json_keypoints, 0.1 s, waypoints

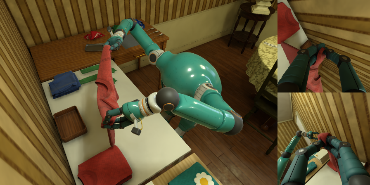R 481 -129 470, 62 77 18, 77 -54 -35, 0, tips 0 -7 146, 12 5 147, -12 5 148. L 667 251 431, 73 -45 -52, 50 -17 85, 0, tips 0 3 145, 12 -4 147, -12 -5 148. Base. Camera 764 635 958, -36 -61 -71, -86 51 -1
{"right": {"points": [406.9, -220.6, 448.2, 473.1, -123.2, 473.2, 488.5, -134.0, 466.3], "thumb": [0.0, -6.7, 145.6], "index": [11.5, 5.0, 146.8], "middle": [-11.5, 5.0, 147.5]}, "left": {"points": [579.7, 304.4, 493.3, 671.8, 249.0, 439.2, 661.8, 252.5, 422.2], "thumb": [0.0, 3.3, 145.2], "index": [11.5, -3.9, 147.0], "middle": [-11.5, -5.4, 148.0]}, "base": [0.0, 0.0, 0.000]}

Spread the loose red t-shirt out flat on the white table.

{"right": {"points": [406.4, -220.5, 448.5, 473.1, -122.5, 469.5, 488.4, -135.3, 470.9], "thumb": [0.0, 24.1, 125.6], "index": [11.5, -18.5, 133.3], "middle": [-11.5, -20.4, 133.0]}, "left": {"points": [581.0, 305.2, 494.0, 672.2, 248.7, 439.4, 662.2, 252.4, 422.5], "thumb": [0.0, -26.2, 125.0], "index": [11.5, 21.5, 131.9], "middle": [-11.5, 21.3, 132.0]}, "base": [0.6, -0.4, 0.000]}
